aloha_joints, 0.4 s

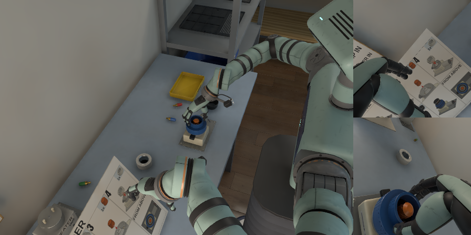R joints 45 58 -54 121 66 -71 56, 433 -144 103, 0 -1 -100, 82 57 -1, 49, tips 12 10 104, 21 71 105, 5 71 105. L joints -7 110 22 132 102 -70 74, 382 325 309, 0 0 -100, -100 0 0, 81, tips 13 10 103, 18 -89 104, 3 -90 105. Torso joints 315. Base. Camera 168 637 990, 28 -63 -73, -93 -37 -4
[-0.121, 1.929, 0.377, 2.309, 1.781, -1.221, 1.287, 1.00, 0.013, 0.010, 0.103, 0.018, -0.089, 0.104, 0.003, -0.090, 0.105, 0.777, 1.015, -0.936, 2.110, 1.144, -1.242, 0.971, 0.60, 0.012, 0.010, 0.104, 0.021, 0.071, 0.105, 0.005, 0.071, 0.105, 0.315, 0.000, 0.000, 0.000]

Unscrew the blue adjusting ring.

[-0.115, 1.919, 0.384, 2.310, 1.790, -1.239, 1.289, 1.00, 0.013, 0.010, 0.103, 0.018, -0.089, 0.104, 0.003, -0.090, 0.105, 0.887, 1.030, -0.970, 1.845, 1.897, -1.116, -0.292, 0.42, 0.014, 0.034, 0.100, 0.019, 0.058, 0.104, 0.005, 0.057, 0.102, 0.313, 0.000, 0.000, 0.000]
